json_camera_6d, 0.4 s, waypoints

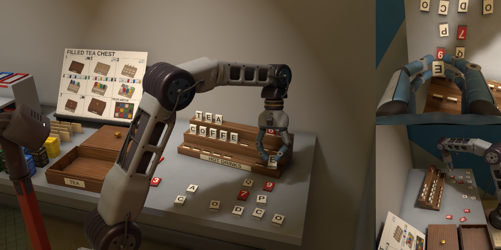R 268 98 1188, 0 99 15, -94 -5 32, 16, tips 18 -16 146, 18 16 146, -18 20 147, -18 -21 146. Base. Camera 1510, -6 -90 -44
{"arm": {"position": [0.268, 0.098, 1.188], "rotation": [-0.327, 0.147, -0.933, -0.945, -0.048, 0.324], "gripper": 0.016, "thumb": [0.018, -0.016, 0.146], "index": [0.018, 0.016, 0.146], "middle": [-0.018, 0.020, 0.147], "ring": [-0.018, -0.021, 0.146]}, "base": [0.000, 0.000, 0.000]}

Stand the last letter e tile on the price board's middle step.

{"arm": {"position": [0.236, 0.059, 1.226], "rotation": [-0.331, 0.562, -0.758, -0.929, -0.053, 0.366], "gripper": 0.016, "thumb": [0.018, -0.016, 0.146], "index": [0.018, 0.015, 0.146], "middle": [-0.018, 0.016, 0.146], "ring": [-0.018, -0.017, 0.145]}, "base": [0.000, 0.000, 0.000]}
